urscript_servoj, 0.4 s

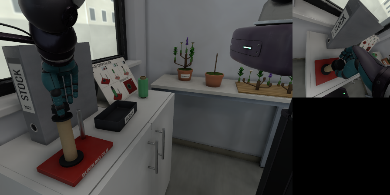R joints -15 54 17 92 107 -51 -49, 578 147 180, 1 1 -100, 66 -75 0, 48, tips 14 15 124, 21 78 125, 4 78 125, -12 78 122, -28 80 109. Torso joints 847. Base. Camera 293 467 344, 19 -91 -36, -98 -19 -1
servoj([-0.2656, 0.9459, 0.2893, 1.6053, 1.8620, -0.8897, -0.8608])
rq_move(127)
set_thumb([0.014, 0.015, 0.124])
set_index([0.021, 0.078, 0.125])
set_middle([0.004, 0.078, 0.125])
set_ring([-0.012, 0.078, 0.122])
set_little([-0.028, 0.080, 0.109])
set_torso([0.847])
set_base([0.000, 0.000, 0.0000])

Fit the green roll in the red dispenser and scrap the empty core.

servoj([-0.2864, 1.1542, 0.3231, 1.1363, 2.3837, -1.4503, -0.5006])
rq_move(128)
set_thumb([0.015, 0.015, 0.124])
set_index([0.021, 0.079, 0.125])
set_little([-0.027, 0.081, 0.109])
set_base([0.000, 0.000, 0.0001])
